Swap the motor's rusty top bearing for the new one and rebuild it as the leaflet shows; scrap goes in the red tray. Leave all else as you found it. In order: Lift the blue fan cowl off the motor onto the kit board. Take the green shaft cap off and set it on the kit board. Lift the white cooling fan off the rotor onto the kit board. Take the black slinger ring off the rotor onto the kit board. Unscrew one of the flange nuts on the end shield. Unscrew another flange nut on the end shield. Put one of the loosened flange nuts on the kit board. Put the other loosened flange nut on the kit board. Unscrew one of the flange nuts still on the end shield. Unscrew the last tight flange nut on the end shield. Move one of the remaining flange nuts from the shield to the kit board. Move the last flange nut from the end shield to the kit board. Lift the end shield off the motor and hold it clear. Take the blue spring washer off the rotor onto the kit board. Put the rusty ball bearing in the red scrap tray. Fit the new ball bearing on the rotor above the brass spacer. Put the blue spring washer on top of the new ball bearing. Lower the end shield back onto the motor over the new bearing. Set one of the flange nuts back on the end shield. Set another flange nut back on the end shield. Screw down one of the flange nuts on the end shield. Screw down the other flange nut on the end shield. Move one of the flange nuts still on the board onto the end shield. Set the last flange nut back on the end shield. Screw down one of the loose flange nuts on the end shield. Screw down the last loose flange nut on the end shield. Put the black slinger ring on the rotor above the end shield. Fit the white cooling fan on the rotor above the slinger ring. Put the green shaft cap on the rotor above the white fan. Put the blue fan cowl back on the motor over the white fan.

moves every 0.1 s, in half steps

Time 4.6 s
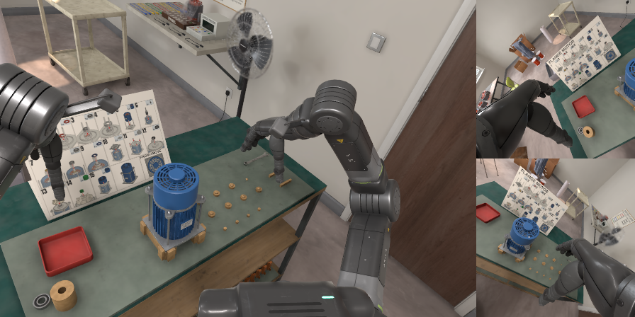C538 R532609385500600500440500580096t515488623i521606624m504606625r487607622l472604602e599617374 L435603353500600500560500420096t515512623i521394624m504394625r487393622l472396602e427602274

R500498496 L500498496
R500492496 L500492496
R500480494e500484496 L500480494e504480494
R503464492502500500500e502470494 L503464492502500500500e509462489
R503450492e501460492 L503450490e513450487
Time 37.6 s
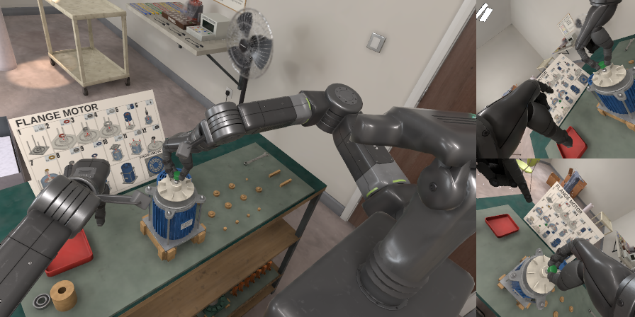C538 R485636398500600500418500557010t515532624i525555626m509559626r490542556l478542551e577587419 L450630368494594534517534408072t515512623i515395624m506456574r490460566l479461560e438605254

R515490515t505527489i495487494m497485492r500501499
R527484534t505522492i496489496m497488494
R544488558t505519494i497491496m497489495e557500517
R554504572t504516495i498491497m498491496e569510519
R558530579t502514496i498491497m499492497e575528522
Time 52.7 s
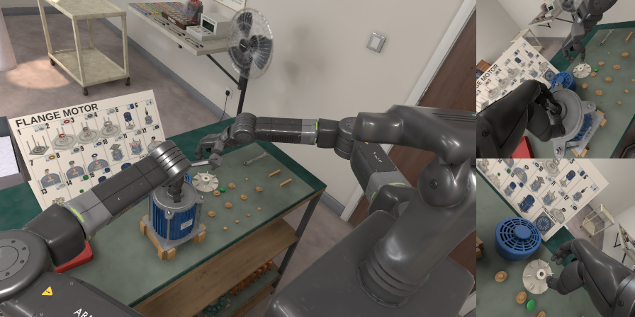C538 R504675456500600500418500557032t515523624i523571625m506570625r490540566l478540559e600612427 L485653398510599502526500403014t517474606i517435607m506456574r490459566l478461559e443606306

Lt501496499i501505498m500500497l501499497
Li501505499m500500497r500500497
Lm500500497r500500497l501500498
Lt500497499m500500497l500500498
L500492498m500500497r500500497l500500498
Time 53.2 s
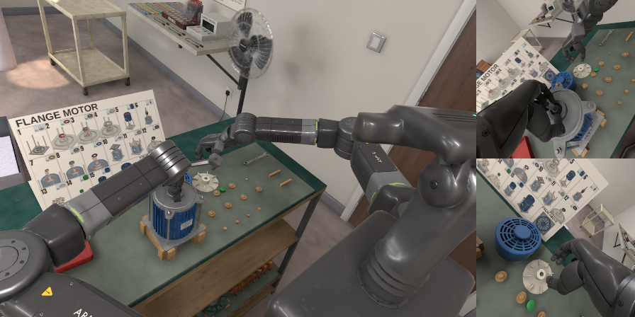C538 R504675456500600500418500557032t515523624i523571625m506570625r490540566l478540559e600612427 L485653398510599502526500403012t518473606i518435608m506456569r490460561l479460555e443606306

L500486498
L500476498m500500497r500499497l500499498
L502468498
L500462496m500500497r500499498l500499498
L500462496
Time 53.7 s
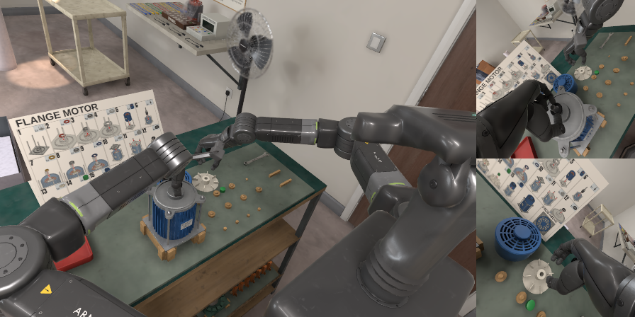C538 R504675456500600500418500557032t515523624i523571625m506570625r490540566l478540559e600612427 L485648398510599502526500403012t517473607i518435608m506456565r490459558l478459553e443604306

L500464498m500499498r500499498l500499498e504476500
L502468498
hold
L500492496
hold
hold
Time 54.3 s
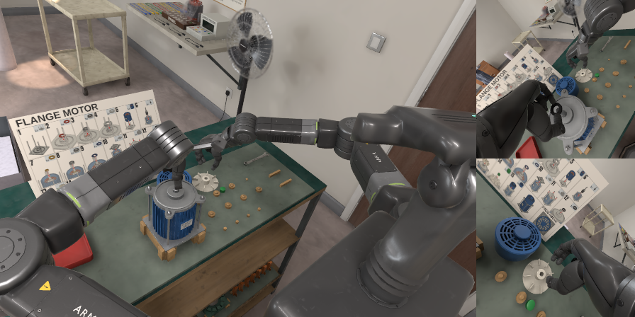C538 R504675456500600500418500557032t515523624i523571625m506570625r490540566l478540559e600612427 L485642398510599502526500403013t517473607i518435608m506455563r490458556l478458551e444600306

L500498498
Rt500499501i500502501
Rt500492502i499510502m499493496
Rt500479502i496520502m499478478
Rt501472500i496528499m500474459
Rt501474498i495524497m500482459
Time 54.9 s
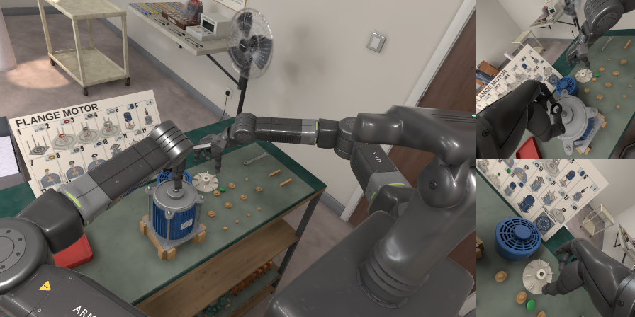C538 R504675456500600500418500557050t515504626i520591627m505548603r490540566l478540559e600612427 L485642398510599502526500403013t517473607i518435608m506455563r490458556l478458551e444600306

Rt500483497i495515497m501495472
hold
hold
Rm500500498
Rt500506501i499495501m500500499 L496496498
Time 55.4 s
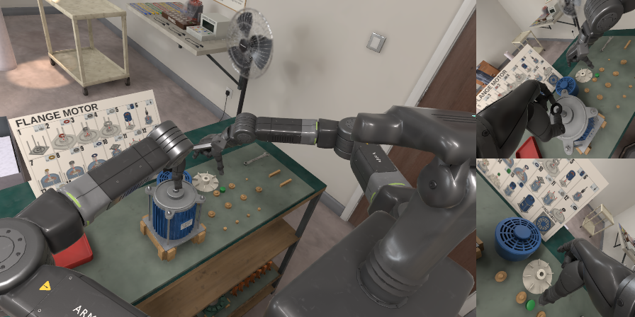C538 R504675456500600500418500557071t515488623i516604624m506543575r490540566l478540559e600612427 L485642398510599502526500403013t517473607i518435608m506455563r490458556l478458551e444600306

Rt500512501i499489501 L488492499500502500500
R501488484500508500500t500515501i500488501 L476488500500506500500
R499474460500520500500t500513496 L466486501502510500500
R499460438500530500500t500512490i500492491 L454492502502512500500
R498454428500536500500t501512483i500490486 L444502504500516500500
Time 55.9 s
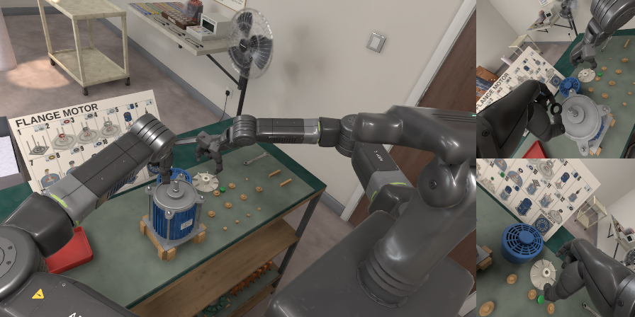C538 R504670447500600500427500569040t515510618i515585622m506543574r490540566l478540559e601610427 L476640399510599502519500402013t517473607i518435608m506455563r490458556l478458551e442600303

R498450426500540500500t501509486i501489483 L435516505500516500500
R498450424500540498500t501511491i501491489 L431528507500518500500
R498452424498540498500t501511497i502490495 L435540505500518500500
R498452424498540498500t501511499i501491499e450466494 L442550503502520500500
R498450420500540498500t501509500i502488500e445462490 L452560502502520500500
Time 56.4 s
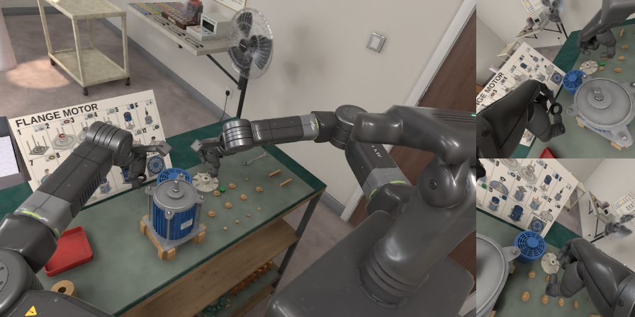C538 R504658429499600500456500590016t517526606i517569608m506543574r490540566l478540559e593603426 L460650401511599500502500400013t517473607i518435608m506455563r490458556l478458551e441608300

R499448412500540498500i500495500e435462485 L462568503502518500500
R499452410498540498500i500495500 L474576502500518500500
R499460416498540498500t500499500i500499500 L480576502500518500500
R500474420498538498500t499497499i501495498m500500499r500500499l501500499e426474472 L486578501500518500500
R500486422500538498500t499498500i500498500m500501500r499500500l501499500e428460466 L486578501502518500500e509540513
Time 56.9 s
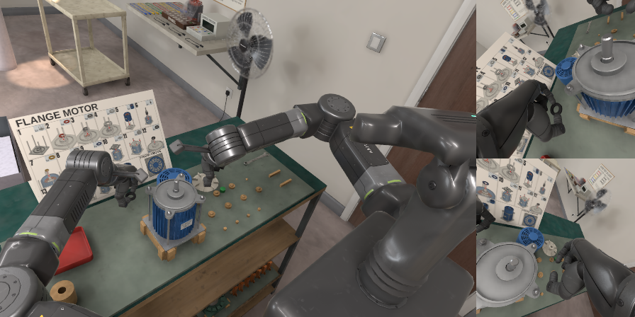C538 R503648408499600500490500599010t517528606i518562607m506543574r490540566l479540559e577595421 L454670401511599498486500401013t517473607i518435608m506455563r490458556l478458551e442620301

R500498426500536498500t500502500i500499500m500500501e433454463 L488576501502518502500
R501510438498532498500t501506498i501496498m500500499r500500499l500500499e441464463 L486578501500518502500
R501514458498522498500t501502500i500500501m500500501r500500501l500500501e462478475 L488576501500518500500
R503508482500512500500t500502499i500498499m500501500r501500500l500500501 L488574501500518500500
R504500496500504500500t500500501i499502501m500500501r500500501l500500501 L490564501502514500500
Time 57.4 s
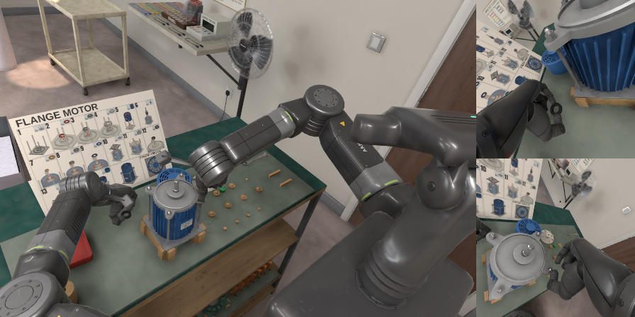C538 R503650397500600500510500599006t518532606i518561607m506544574r490540566l479539560e565588414 L449690402511599497470500405013t517473607i518435608m506455563r490458556l478458551e446630305

L496556502502510502500
L498544500500506502500
R502498498 L500530500
L502518498
L502506500
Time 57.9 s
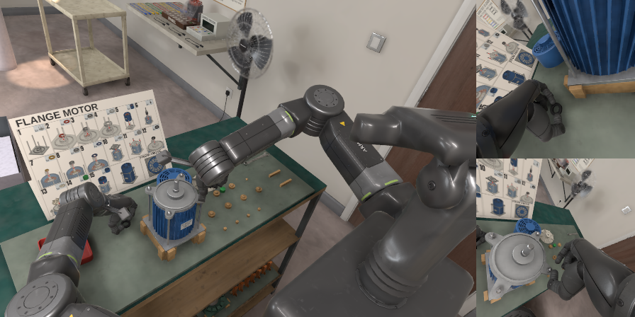C538 R503650397500600500510500599006t518532606i518562608m506544574r490540566l478539560e565588414 L449699402510599496466500406013t517473607i518435608m506455563r490458556l478458551e449636308

hold
L502500498
hold
hold
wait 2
R504500500
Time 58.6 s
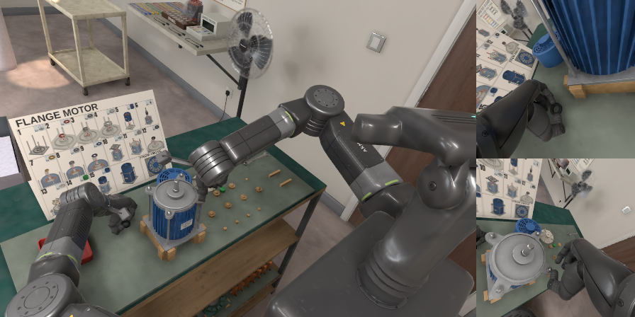C538 R503650397500600500510500599006t518532606i518562608m506543574r490540566l478539560e565588414 L449699402510599496466500406013t518473606i518435608m506455563r490458556l478458551e449636308

hold
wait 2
Lt500499499i500503499
L502498498t500501500i500501500
L502496498i500499500
L502490500t500502500i500498500
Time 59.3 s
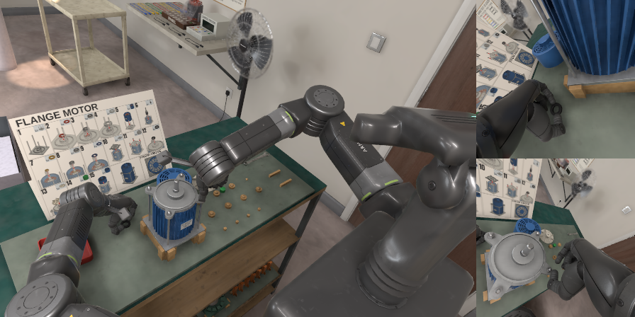C538 R503651397500600500510500599006t518532606i518562608m506543574r490540566l478539560e565588414 L449699402510599496466500406014t518473606i518434608m506455563r490458556l478458551e449636308

L502472500502506500500t500503500i500497500
L506448498502514500500t499504500i499496500m500500501r500500501l500500501
L510420497504532500500t499504500i499495500m500501505r500500503l500502504e493462513
L516400497506552500500m500500506r500501503l500501503
L518388499506564500500m500500506r500502507l501502505
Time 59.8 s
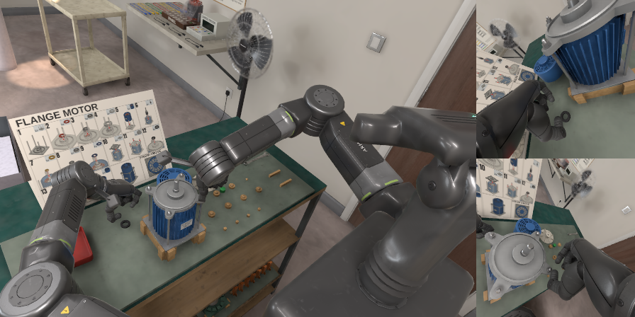C538 R503651397500600500510500599006t518532606i518562608m506544574r490540566l478539560e565588414 L450682402509600497442503418022t517478606i517428608m506456568r490459559l478460554e448630309

R502498500 L520386500506566498500m500500506r499500504l500500503
L520384498506566498500m500501505r500501503l500500503
L522386496506564500500r500500502l500500502
L530390496506566500500r500500502
L541404495506566500500m500500501r500500502
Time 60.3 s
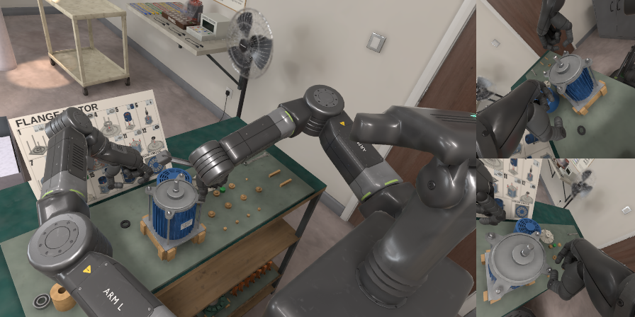C538 R503651397500600500510500599006t518532606i518562608m506543574r490540566l478539560e565588414 L456654401507600499407506463022t517479606i517428608m506456574r490459564l478460558e454616324

L557430492506566500500r500500502l501500501
L565460491506560500500
L553498492502542500500
L535520493500524500500l500501501e513508511
L514522495e506508502
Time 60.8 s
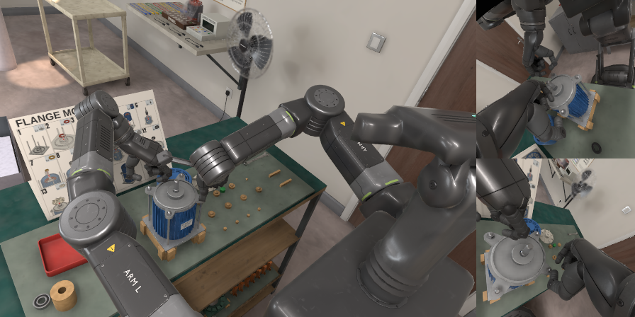C538 R503651397500600500510500599006t518532606i518562608m506544574r490540566l478539560e565588414 L468650400507600500400507501022t517479606i517428608m506456574r490460566l479461559e462611332

L504508496
hold
hold
hold
hold
R502510498e498490496 Lt500497500i500503499
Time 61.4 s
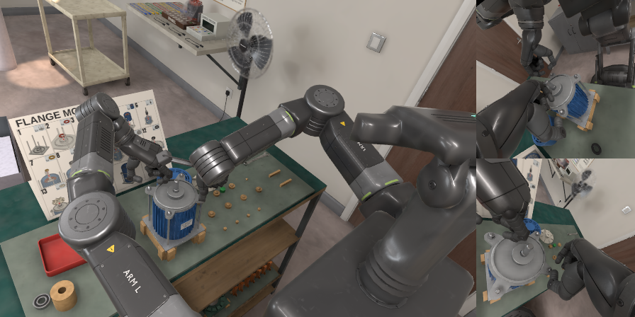C538 R503651397500600500510500599006t518532606i518562608m506543574r490540566l478539560e565588414 L467651400507600500400507501022t517479606i517428608m506456574r490460566l479461560e462612332

R502522498e496486494 Lt501492500i501506499
R500526496e494494496 L502508496t501490500i501505500
R500520496 L502520496t501495500i501505500
R502512498 L502526496t500501500i500505500
L502522498t500502500
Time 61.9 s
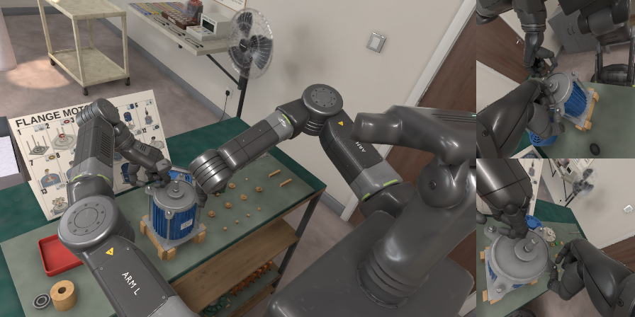C538 R503656397500600500510500599006t518532606i518562608m506543574r490540566l478539560e563587413 L467655400507600500400507501010t518471607i518436608m506456574r490460566l479461560e461614332

L502512498t500499500i500503500
Lt500497500
Lt500499499i500502499
Lt500497498i501504498m500500497r500500497l500499498
Lt500497498i501505498l501500497
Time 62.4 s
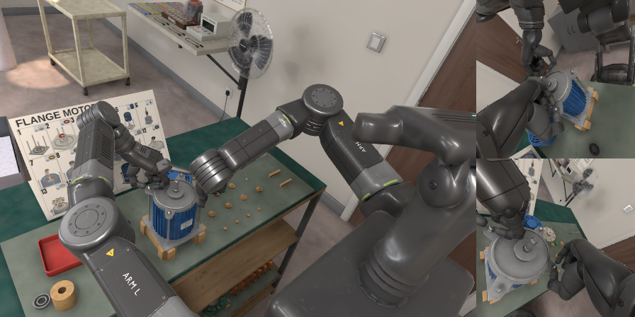C538 R503656397500600500510500599006t518532606i518562608m506543574r490540566l478539560e564587413 L467656400507600500400507501006t518469605i518440606m506456573r490460564l478461559e462615332

Rt500505500i501495500 Lt501494498i501506498m500500497r500500497l501499497
Lt501492497i501508497m500500497r500500497l501499497
Lt500498502i500498502m500500503r500500503l500500503
Rt500498500i500495500 Lt500501501i500499501l500501503
Ri500495500 Lt500497499i500503499m500500502r500500502l500500501
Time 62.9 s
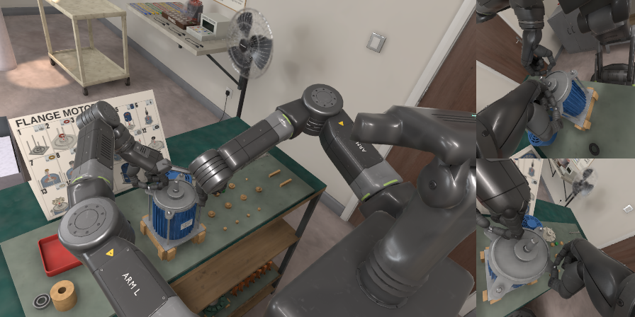C538 R503656397500600500510500599001t518534607i519557608m506543574r490540566l478539560e564587413 L467656400507600500400507501001t518465606i519442607m506457573r490460565l479461559e462614332

Rt500501498i500497498m500500499r500500499l500500499 Lm500500497r500500497l500500498
Rm500500498r500500497l501500498 Lt501495498i501505498r500500497
Rt501505498i501496498m500500497l501500497 Lt500494498i501506498m500500497r500500497l500500498
R500498498500482500500m500500497r500500497 L502498498502482500500m500500497r500500497l501499498
R500498498504448500500i501495498m500500497r500501498l500501498 L500500498502450500500t500493497i501507497m500500497l501499498e443518437
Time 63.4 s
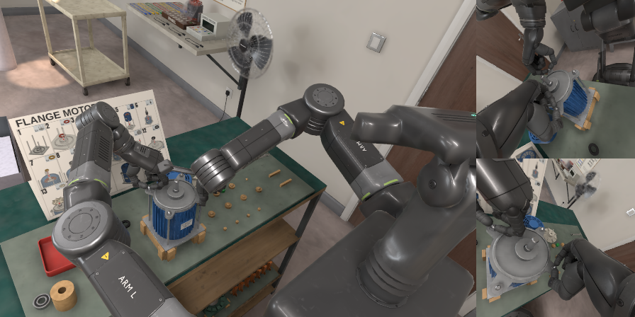C538 R503656397500600500501500600000t518535606i519556608m506543571r490540563l479539557e564587414 L467656400506600501401506492000t518465606i519443607m507456569r491460561l479460555e460615330

R498500500506424502500t500505498i501494497m500500497r500501498l500501498 L500500496500426498500t501491496i502508496m500500497r500499497l500499498
R498500498506410502500t500506498i501493497m500500497r500501498e568492527 L498500496500410500500t501490496i502509496m500500497l500500498
R498500500506402502500t500507497i501493496m500500497r500501498l500501498 L498500498498400502500t502490495r499499498l500500498
R500500500506398504500i501492496r500501498 L500500496498398504500t503489495i501510495m500499498r499499498l500499498e451486410
R500500500504402504500t501508496i502491495m500501498r500501498l500500498 L500502496496402502500
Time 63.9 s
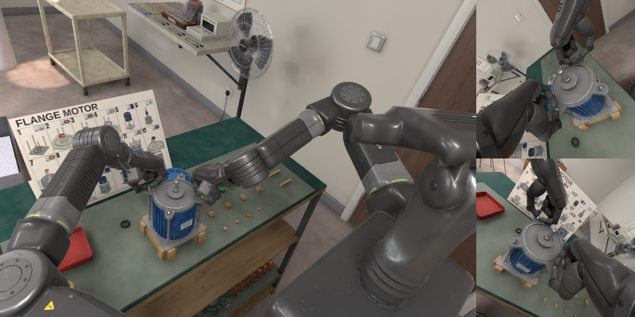C538 R502656397496600504427494568000t517535606i519556608m506544567r490542560l478541554e583586421 L467656400502600503438504422000t516464606i520444608m507456565r490458558l478459552e444617307

R500500500502410502500t501509496m500501498r500501498l500500498e583512519 L500502496496410502500
R500500500500418502500 L500502496496418502500m500499498r500499499l500499499
R500500498500428502500t501510495i502490493m500500498r499501498e548490502 L500502496496426502500e495460490
R500502498500436500500 L500502496494434502500
R500500498500438500500t501510495i501489493r500500498l500501499 L500502496494436502500e505468512
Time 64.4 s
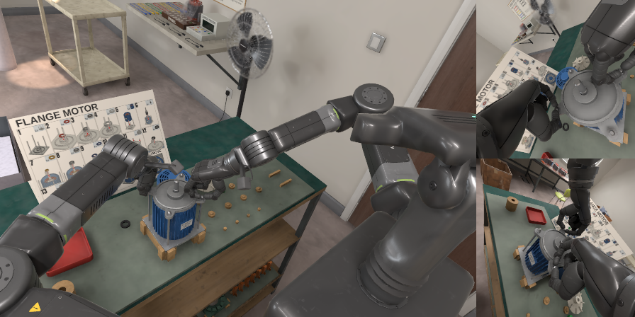C538 R502656397494600501401494508000t517535606i522555607m506544564r490543557l478541552e599586423 L466656400501600500500500400000t516464606i520444608m507455563r490458556l478458551e441608300

R500500498498440500500 L500502496494438502500
R498500498500442500500 L500502496494440500500
R498500500500442500500e501556514 L500502496494442500500
R498500500500442500500t503511495m500501499r500501499e502590520 L500502496494442500500t504490494r500499499
R498502500498438500500e487602517 L502502496494438500500
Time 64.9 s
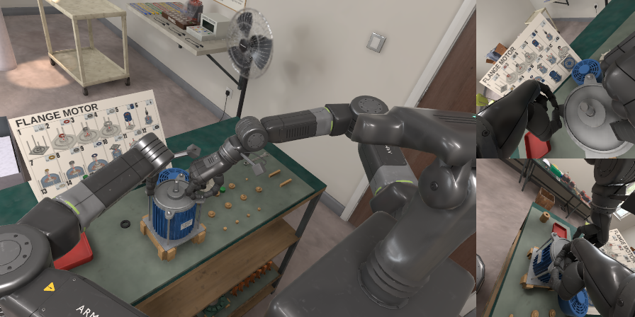C538 R502656397494600498410494458000t518535606i519555608m506545563r490543556l478542551e600595426 L466656399503600496550495414000t516464606i520444608m507455563r490457556l478458551e443604306

R498502498500422498500e459606507 L502502496496422498500
R498502496502406496500e434588499 L502502494496404498500
R500502496504392494500 L502502494496392498500e545494572
R500502494506384494500 L502502494496384500500
R500500494504410496500 L502502494498412502500
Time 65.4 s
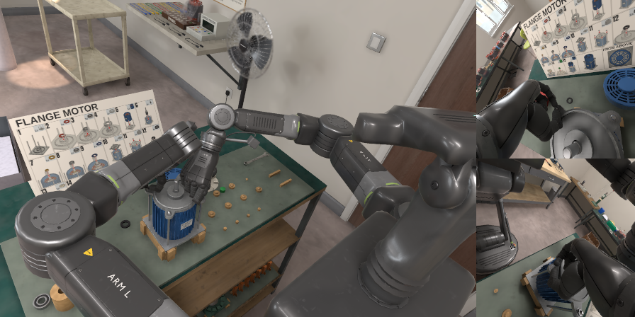C538 R501656396499600499475498403000t519535607i519555608m506545563r490543556l478542551e583611424 L467656398508600500598492483000t517464606i520444607m507455563r490457556l478458551e452602321

R502502496502456498500 L502502496498456502500
hold
Lt504489494
L502502498
R500498498500500500500t500512493i502490494 L500498498500500500500
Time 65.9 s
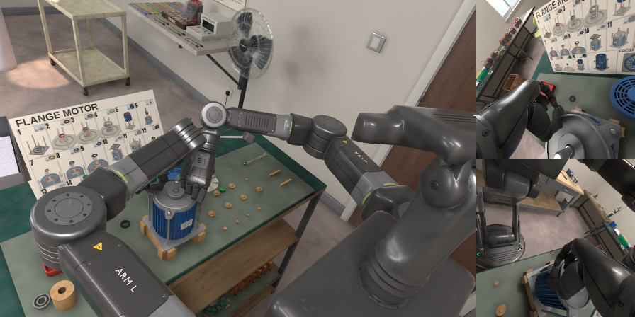C538 R501656396499600499485499401000t519535607i519555608m506545563r490543556l478542551e578611423 L467656398507600500600493493000t517464606i520444607m507455563r490457556l478458551e455603325

hold
hold
hold
R500498498500500500500 L500498498
hold
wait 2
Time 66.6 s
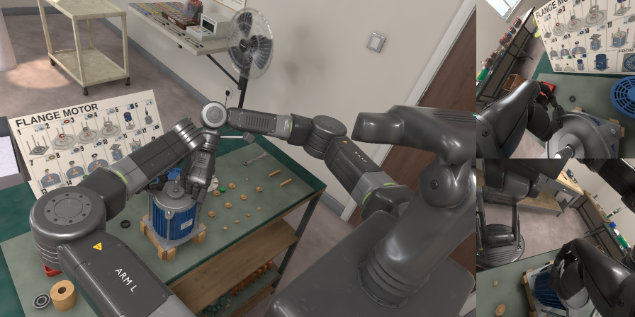C538 R501656396498600499485499401000t519535607i520555608m506545563r490543556l478542551e578612423 L467656398507600500600493493000t518464606i520444607m507455563r490457556l478458551e455603324

R500500498500508496500t500510494i501492495 L500500498500508500500t503490495i500508496
R502502500498522496500t500504498i500496498 L502502500498522500500t502496498i500503498
R502502502496560500500t500499500i500501500 L500502500498560500500t500501500i501500500
R502502502494594502500e591492521 L500502502500594500500i501499500e461498439
R504500502494606504500t500498500i500502500 L500502502502606502500t499502500i500498500
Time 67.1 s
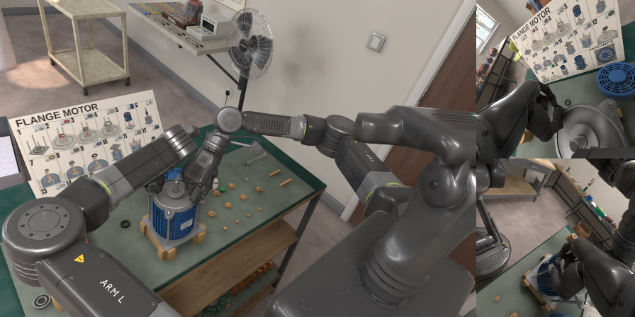C538 R501656397498600497441496419002t518534606i520556608m506545563r490543556l478542551e588611425 L466656399507600496586492449002t518465606i520443607m507455563r490457556l478458551e450602318

R504498500496600506500t501497501i500503500e585468511 L502500500504600504500t500503501i500497500
R504498500498592506500t501496502i500503500 L500498500506594502500t500504501i500497500
R504498498498582504500t500498500i500503500e542452499 L500498500506584502500t500502500i500497500m500500501r500500501e474508448
R502496496498574502500t500500499m500500501r500500501 L500496500506576502500t500500499i499498500m500501505r500501502l500500503
R502498498500572500500t499501499i499502500m500499504r500499502l500499501e508484499 L500498500508572501500i498498500m500501506r500502506l501502505e485504463
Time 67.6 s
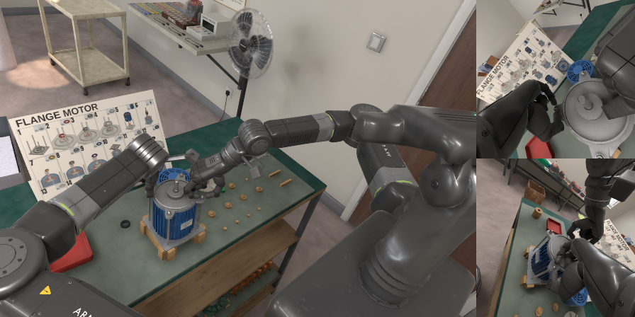C538 R502656397494600498402493481007t519531607i519560608m506545563r490543556l478542551e602601427 L467656399501600497526497404006t518468606i520439607m507455565r490457557l478458553e443604305

R502500498500574500500t499501500m500498507r500498506l501497503 L500500500508574501500t500499500m500500506r500501504l501503506
R502498498500578500500t499501500m500498507r500499504l500499503 L500498500508576501500m500500506r500502506l500501503
R502496498500580500500i499501501m500500505l500499502 L502498500506578498500m500501505r500501505l500500502
R502496498502582500500m500500503r500500502l500500502 L500498500506580496500m500501504r500502503l500500502
R500498498502582500500 L500498500506582496500r500500502e508528521
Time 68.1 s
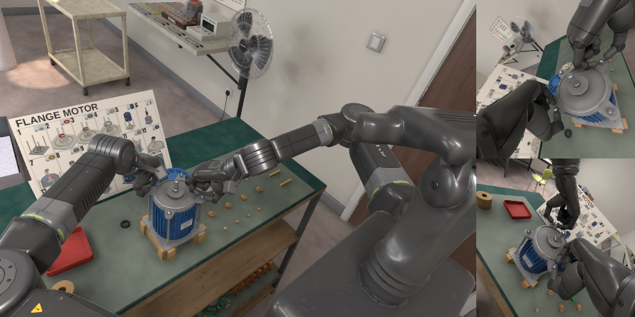C538 R502656397494600503413493548005t518532607i518562608m506543572r490542562l478540555e596601426 L467656400502600502460502409006t518468606i518438607m507457573r490460565l478460558e441610301

R502498498500586498500l501500502 L502498498508586497500r500500501
R502498498496594496500m500500501r500500502 L504496498506594496500
R504500496494602494500l500500502e396496472 L504498498504602496500l501501501
R504500496494598494500m500500501r500500502l500500502e403474464 L506498500502600498500
R504498496494592496500m500500501e415446457 L506500500502594500500
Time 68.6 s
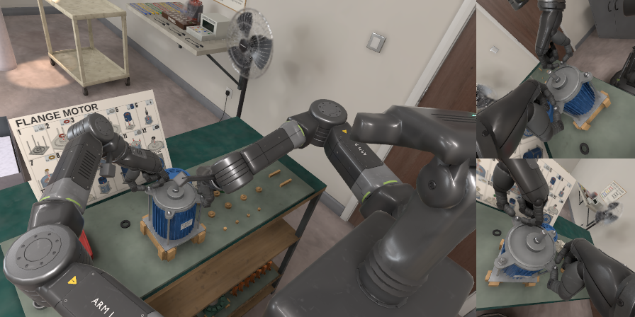C538 R503656397499600501476498597005t518532606i518562608m506543573r490542564l478540558e573600421 L467656400507600503405508469005t518468606i518439607m507457574r490460566l479461560e449616317

R504496496494586498500r500499501l500500501e431428454 L508496499500586500500
R504496496496558498500l501500501e453448464 L508496497500556502500i500500501
R504496498500524498500r500499501 L506496496500524502500
Rm500501501
hold
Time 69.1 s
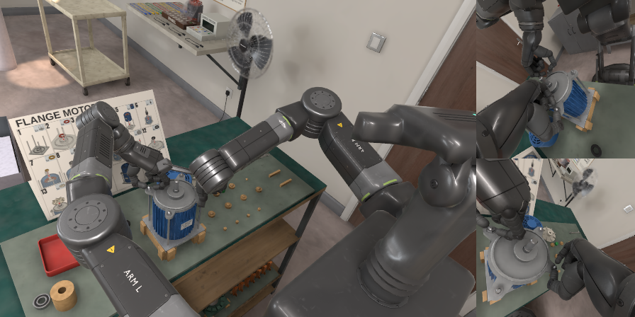C538 R503656397500600500510500599005t518532606i518562608m507544574r490540566l479539559e564589414 L468656400508600501400508502005t518468606i518439608m507457574r490460566l479461560e461613331

Li499500501
hold
Rt499502500i500497500 Lt500498500i500502500
Rt500505500i501495500 Lt500495500i501505500
Ri501494500
Rt500502500i501494500 Lt500501500i501505500
Rt500498500i501494500 Li500505500
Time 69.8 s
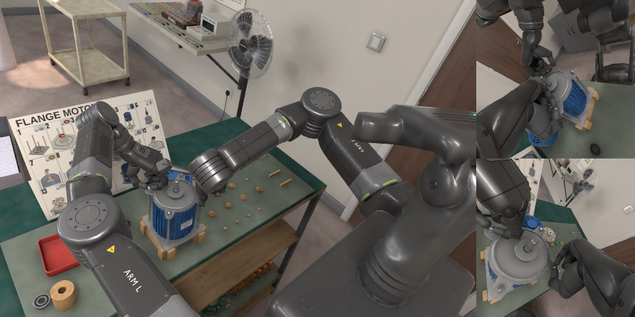C538 R503656397500600500510500600000t518535607i519557609m507544574r490540566l479539559e564590414 L467656400508600500400508502000t517465607i519443608m507457574r490460566l479461560e461612331

Rt500501498i500497497m500500499 Lt500499498i500503498
R502500498500496500500t500503498i500497497m500500497r500500498l500500499 L502500498500496502500t500497498m500500498r500499498l500499498
R500500498502470500500t500506497i500496497r500500497l500500498 L498500498500468502500t501494498i501503498m500500497r500500497l500500498
R498500498504438500500t501505499m500500497 L498498496500438500500m500500497l500500497
R498498498506418502500m500500497r499500498l500500498e560488525 L498498496500418500500i501505498m500500497r500500497l500500498e425512404
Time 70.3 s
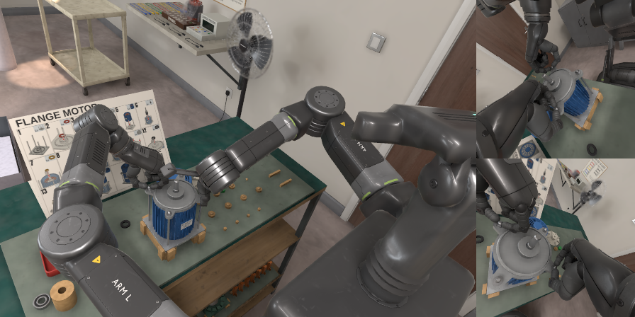C538 R503656397500600501489499599000t517535606i519555608m507544571r491540563l479540557e568589416 L467656400506600502402506481000t517465606i519444608m507456571r490460563l479461557e454614324

R498500500506406502500t501505498i501495498r499501498l500500498 L498500496498406502500t501494498m500500497r500500497l500500498
R498500500506396504500m500500498 L498500496498396504500t501494497i501506497m500500497l500499498e443482403
R500500500506400504500r500501498l500501498 L498500496498400502500t501493497i501507497m500500497r500499498e458464418
R500500498504408504500m500500499 L498500496498408502500t502492496i501507496l500499498
R498500498502416502500e579510516 L498500496496416502500i501508496m500499498r500499498
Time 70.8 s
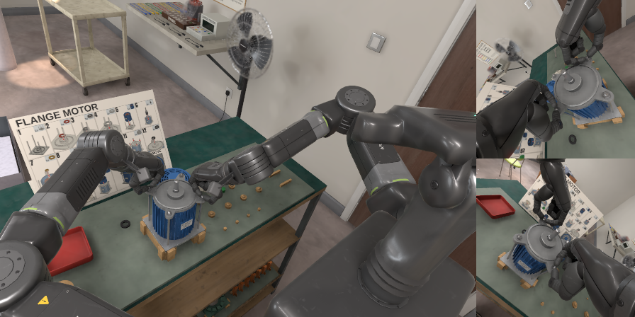C538 R502656397495600504419494558000t517535606i519555608m507544568r490541560l478540555e590589423 L467656400502600502449503414000t517465606i519444608m507456567r490459560l478460554e442608303

R498500498500424502500 L500500496496424502500
R500500498500430500500e544488501 L500500494496430502500t502490495i502509495m500499498r499499498l500499499
R500500498500434500500 L500500494496432502500e506472506
R500500498500434500500e514492497 L500500494494434502500i502510494m500500498r500499498l500499498e507492515
R500502498498436500500 L500500494494436500500t501489494i502511494r500499498
